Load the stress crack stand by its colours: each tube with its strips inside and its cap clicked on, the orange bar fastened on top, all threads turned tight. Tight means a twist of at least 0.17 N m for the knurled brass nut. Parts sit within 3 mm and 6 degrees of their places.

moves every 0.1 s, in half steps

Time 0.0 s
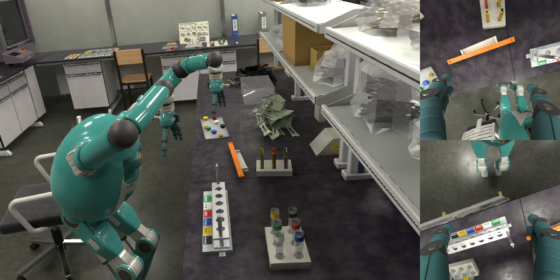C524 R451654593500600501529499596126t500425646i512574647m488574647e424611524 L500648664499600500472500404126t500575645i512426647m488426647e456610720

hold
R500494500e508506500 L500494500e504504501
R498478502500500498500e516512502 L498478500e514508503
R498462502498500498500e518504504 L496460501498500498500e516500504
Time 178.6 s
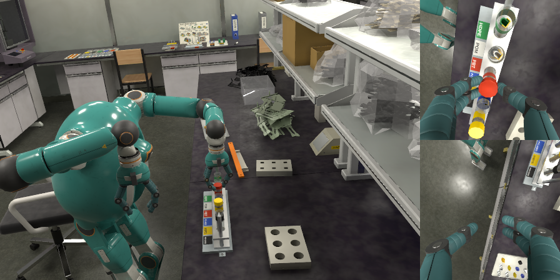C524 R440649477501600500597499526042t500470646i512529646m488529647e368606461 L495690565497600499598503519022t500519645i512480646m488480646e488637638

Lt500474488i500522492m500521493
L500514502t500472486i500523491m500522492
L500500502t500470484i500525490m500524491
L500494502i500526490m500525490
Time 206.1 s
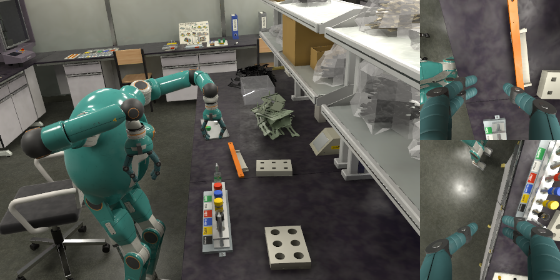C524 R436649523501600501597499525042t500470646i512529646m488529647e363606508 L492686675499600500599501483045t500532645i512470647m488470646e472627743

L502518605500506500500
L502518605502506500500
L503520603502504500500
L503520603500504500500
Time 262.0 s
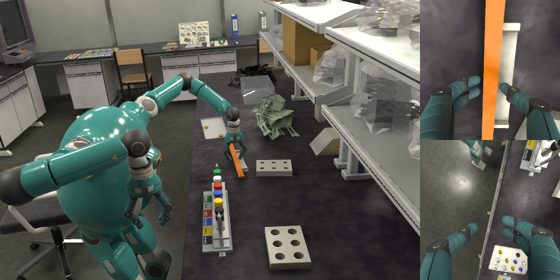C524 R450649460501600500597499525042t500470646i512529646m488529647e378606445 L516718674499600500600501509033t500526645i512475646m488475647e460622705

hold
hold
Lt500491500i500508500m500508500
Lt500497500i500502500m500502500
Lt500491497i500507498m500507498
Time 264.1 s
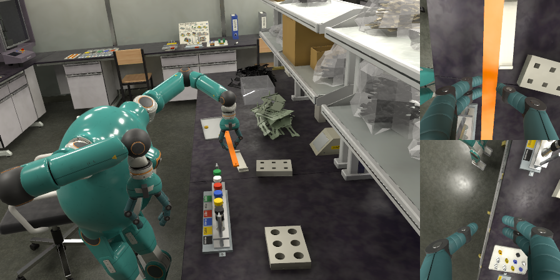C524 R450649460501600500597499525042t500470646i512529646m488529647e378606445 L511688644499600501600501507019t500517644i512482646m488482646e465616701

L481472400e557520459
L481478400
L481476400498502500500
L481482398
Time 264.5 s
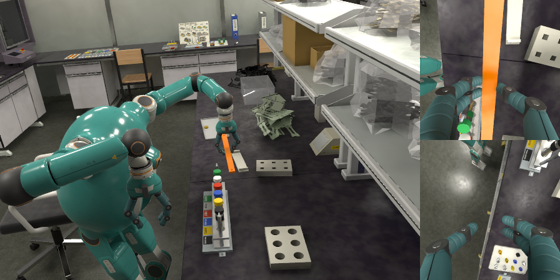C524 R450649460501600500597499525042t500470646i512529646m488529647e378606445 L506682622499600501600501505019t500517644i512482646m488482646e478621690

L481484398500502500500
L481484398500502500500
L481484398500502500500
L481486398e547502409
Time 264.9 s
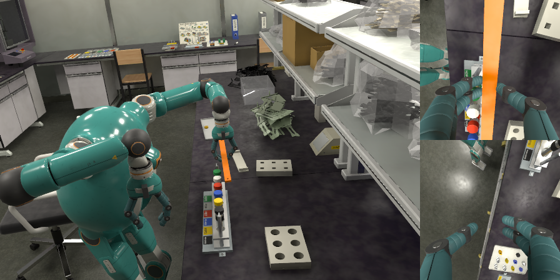C524 R450649460501600500597499525042t500470646i512529646m488529647e378606445 L502679600499600501600501503019t500517644i512482646m488482646e491624672

L481488398498502500500
L481488398498504500500
L479492398
L481496398
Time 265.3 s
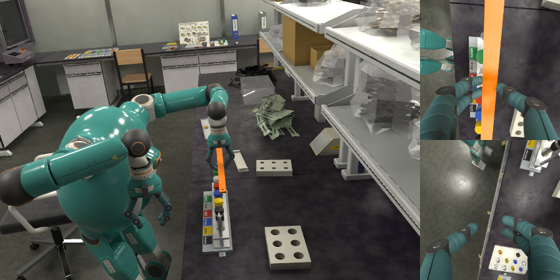C524 R450649460501600500597499525042t500470646i512529646m488529647e378606445 L498677577499600501600501501019t500517644i512482646m488482646e499625651

L481500400500502500500
L483510416
L489522444498502500500
L496524472
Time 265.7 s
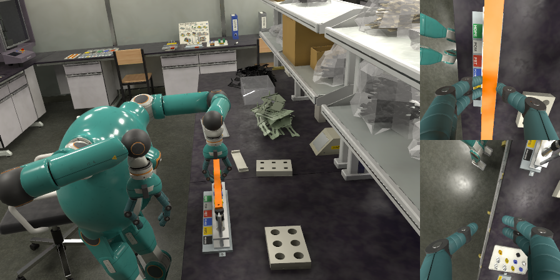C524 R450649460501600500597499525042t500470646i512529646m488529647e378606445 L495679559499600501600501500019t500517644i512482646m488482646e500627633

L498512490
hold
hold
hold
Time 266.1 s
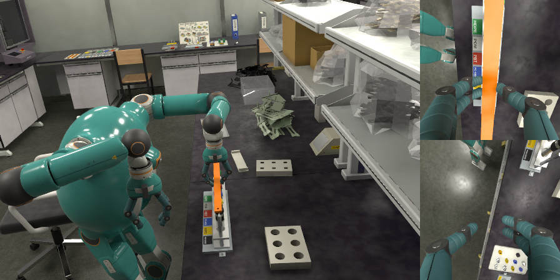C524 R450649460501600500597499525042t500470646i512529646m488529647e378606445 L494681558499600501600501500019t500517644i512482646m488482646e500628631

L502504502498500506500
L504510502498500512500
L504510502
L500506500500500502500
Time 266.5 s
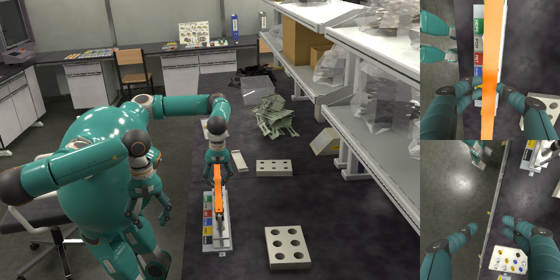C524 R450649460501600500597499525042t500470646i512529646m488529647e378606445 L495683558494600500600506500019t500517644i512482646m488482646e500630632

L498508500
L500510500
L500510500
L500508500
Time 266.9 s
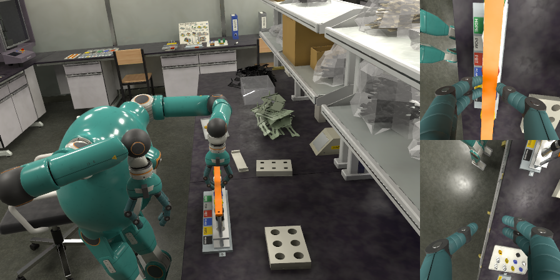C524 R450649460501600500597499525042t500470646i512529646m488529647e378606445 L495686558493600500600507500019t500517644i512482646m488482646e500631632

hold
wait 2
L500500498t500484494
L500504498502498502500
hold
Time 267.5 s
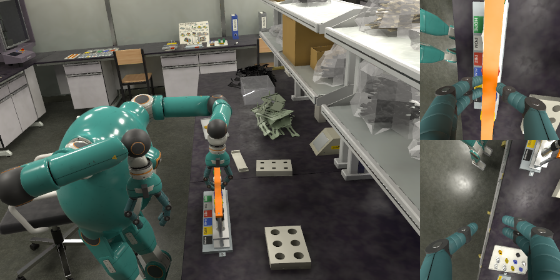C524 R450649460501600500597499525042t500470646i512529646m488529647e378606445 L495686558493600500600507501019t500518645i512482646m488482646e500632632

L500502500500500500500
L500502500
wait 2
L500502500t500492497i500507498m500507498
Lt500501500i500501500m500501500
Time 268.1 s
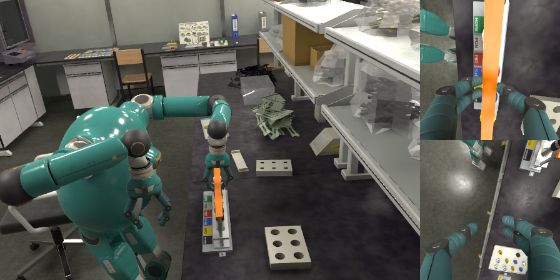C524 R450649460501600500597499525042t500470646i512529646m488529647e378606445 L495687558493600500600507501020t500518645i512481646m488481646e500632632

Lt500502500i500499500m500499500
Lt500502500i500497500m500497500
Lt500503500i500496500m500496500
Lt500503500i500496500m500496500
Lt500504500
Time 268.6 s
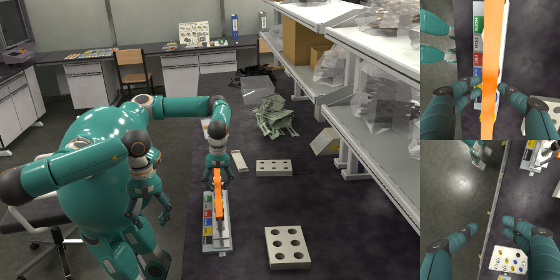C524 R450649460501600500597499525042t500470646i512529646m488529647e378606445 L495687558493600500600507501026t500521645i512478646m488478646e500632632

Li500498500
Lt500503500m500499500
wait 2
Lm500499500
L500488502
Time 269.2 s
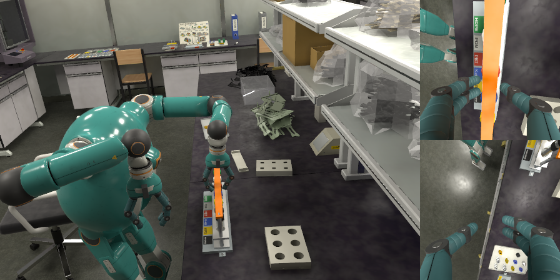C524 R450649460501600500597499525042t500470646i512529646m488529647e378606445 L495687558493600500600507501033t500526645i512476646m488476646e500632632

L500466504
L502452524
L503452558500502500500
L503466586
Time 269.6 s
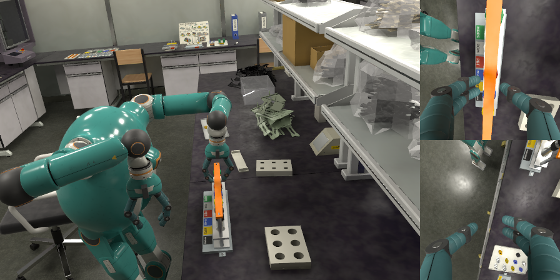C524 R450649460501600501597499525042t500470646i512529646m488529647e378606445 L495678564493600500600507500033t500526645i512476646m488475646e500627638

L501484602500502500500
L501496606500502498500
L503504606502504498500
L503508606
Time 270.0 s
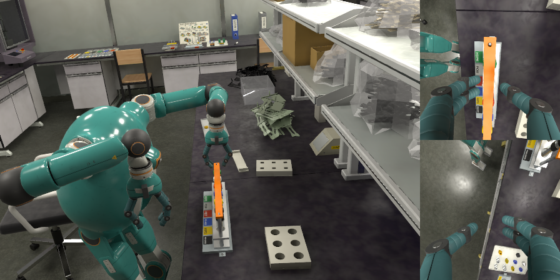C524 R450649460501600501597499525042t500470646i512529646m488529647e378606445 L495676587495600500600505498033t500526645i512476646m488475646e496625661

L503512606
L503514604500502500500e445484599
L503516604500504500500
L503518604
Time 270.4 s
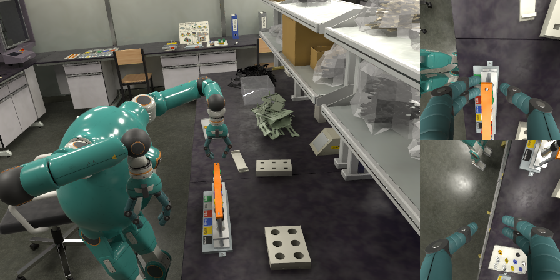C524 R450649460501600500597499525042t500470646i512529646m488529647e378606445 L496679610495600500600505496033t500526645i512476646m488475646e484622683

L501520604502502500500
L503518604500504498500
L503520602
L503522602502502500500
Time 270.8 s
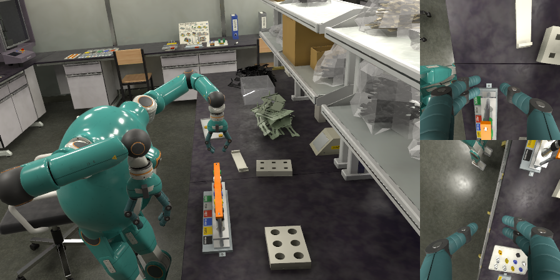C524 R450649460501600501597499525042t500470646i512529646m488529647e378606445 L496683633495600500600505494033t500526645i512476646m488475646e466617700

L503522602502502500500
L503522604500502498500
L503522604500504498500
L503522602
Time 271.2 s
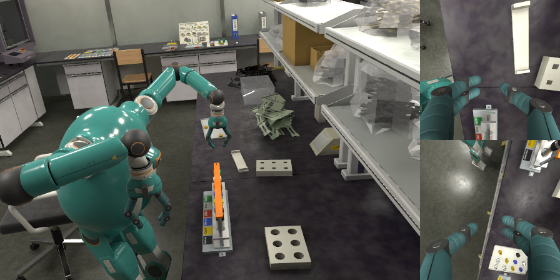C524 R450649460501600500597499525042t500470646i512529646m488529647e378606445 L497688656496600500600504492033t500526645i512476646m488475646e450607707

L503524602500502500500
L503524602
L503524602502504498500
L503524602
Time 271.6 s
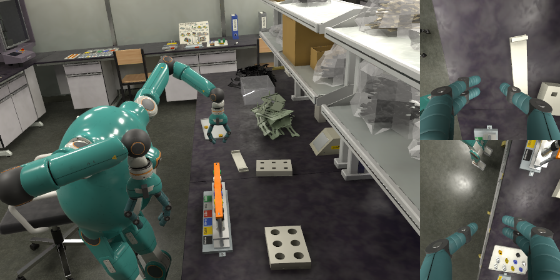C524 R450649460501600500597499525042t500470646i512529646m488529647e378606445 L497694679496600500599504490033t500526645i512476646m488475646e440601708

L503524602500502498500e480494502
L503524604500502498500e486502504
L503524602500504500500
L503524602500504500500
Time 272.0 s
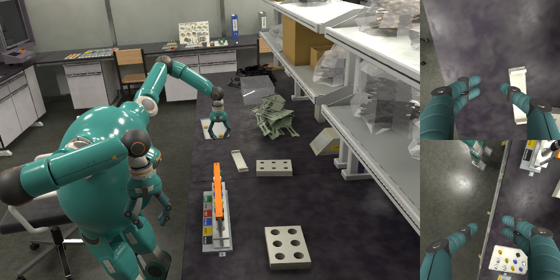C524 R450649460501600500597499525042t500470646i512529646m488529647e378606445 L498699702497600500599503489033t500526645i512476646m488475646e438600708

L503526602
L503524602502502498500
L503526602502504498500
L503526602
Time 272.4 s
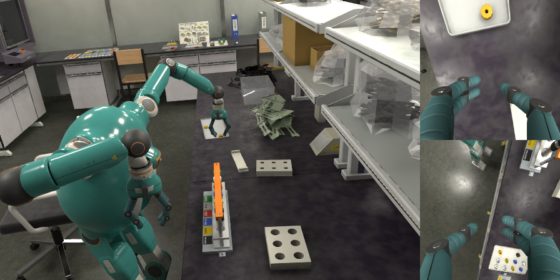C524 R450649460501600500597499525042t500470646i512529646m488529647e378606445 L499705725498600500599502487033t500526645i512476646m488475646e441604709

L503526602500504498500
L503528602
L503530600502502498500
L503530588502502498500
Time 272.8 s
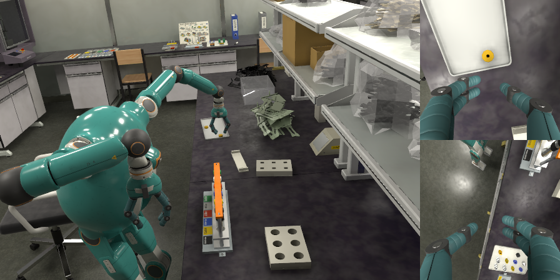C524 R450649460501600500597499525042t500470646i512529646m488529647e378606445 L499711747499600500599501485033t500526645i512476646m488475646e449614709

L503526566
L502518540502502498500
L500508516
hold
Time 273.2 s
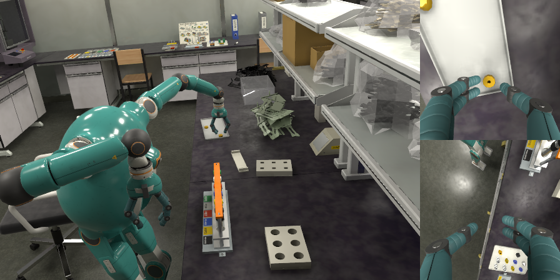C524 R450649460501600500597499525042t500470646i512529646m488529647e378606445 L500715757500600500599500484033t500526645i512476646m488475646e453623709

hold
hold
L502516502500500502500t500499500i500501500m500501500
L502530502t500493499i500505499m500505499
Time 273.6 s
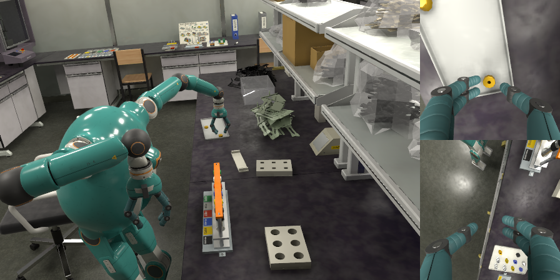C524 R450649460501600500597499525042t500470646i512529646m488529647e378606445 L500716757499600500599501484033t500526645i512476646m488475646e454624709

L500528500t500498500i500502500m500502500
L500514500t500492498i500507499m500507499
Lt500502501i500498501m500499501
L500502500t500503501
